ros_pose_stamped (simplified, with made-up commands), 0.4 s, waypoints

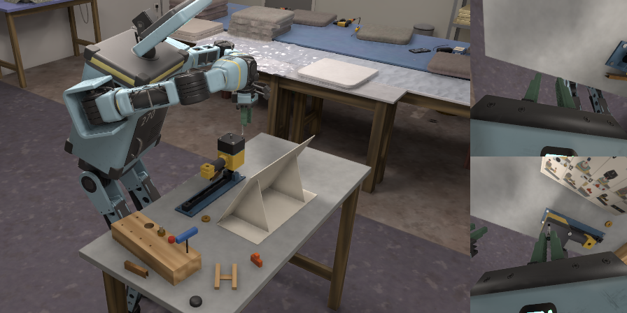R 427 106 262, 0 1 -100, 37 -93 -1, 9. L 361 338 146, 1 0 -100, -16 -99 0, 29. Base. Camera 998 -1499 1042, -31 82 -48, 93 36 2
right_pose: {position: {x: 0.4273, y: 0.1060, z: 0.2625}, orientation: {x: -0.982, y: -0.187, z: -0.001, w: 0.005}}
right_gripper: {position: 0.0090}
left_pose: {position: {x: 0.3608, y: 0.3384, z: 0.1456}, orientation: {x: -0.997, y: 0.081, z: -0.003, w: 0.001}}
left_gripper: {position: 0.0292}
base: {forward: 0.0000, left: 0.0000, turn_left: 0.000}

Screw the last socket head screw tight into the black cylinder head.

right_pose: {position: {x: 0.4264, y: 0.1057, z: 0.2495}, orientation: {x: -0.983, y: -0.185, z: -0.002, w: 0.005}}
right_gripper: {position: 0.0062}
left_pose: {position: {x: 0.3612, y: 0.3383, z: 0.1460}, orientation: {x: -0.997, y: 0.081, z: -0.002, w: 0.000}}
base: {forward: 0.0000, left: 0.0001, turn_left: 0.000}
